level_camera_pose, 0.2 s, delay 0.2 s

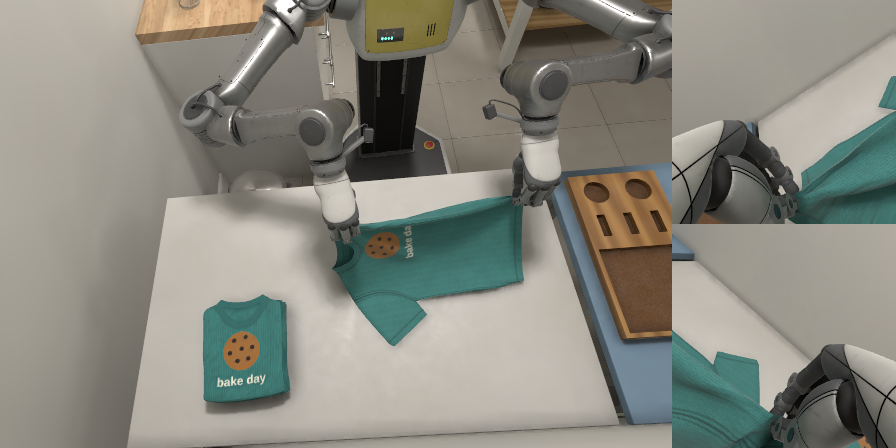R -37 754 366, 0 100 0, 18 0 -98, 0, tips 19 50 131, 25 61 135, 7 57 134, -11 54 132. L 327 754 431, 0 100 1, -18 -1 98, 0, tips 19 -49 131, 25 -63 135, 5 -59 134, -11 -57 131. Base. Camera 938, -7 89 44, 100 8 0
R491689341500600500518500402000t500500500i500500500m500500500r500500500 L582689358500600501482499598000t500500500i500500500m500500500r500500500 B500500500

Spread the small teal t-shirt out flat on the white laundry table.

R491688341t504534479i495475488m499490495r500501500 L582688358t504466479i496526488m500511495
